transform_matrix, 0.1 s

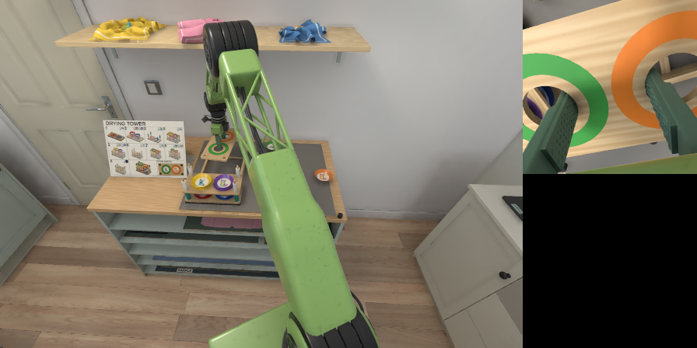R 1004 -41 179, 0 0 -100, 84 -55 0, 62. Base. Camera 16 162 921, 66 -28 -69, -39 -92 0
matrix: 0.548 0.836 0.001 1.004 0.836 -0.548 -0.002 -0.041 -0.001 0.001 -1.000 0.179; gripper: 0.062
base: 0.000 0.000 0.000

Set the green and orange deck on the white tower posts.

matrix: 0.677 0.736 0.001 0.986 0.736 -0.677 -0.002 -0.030 -0.001 0.002 -1.000 0.182; gripper: 0.051
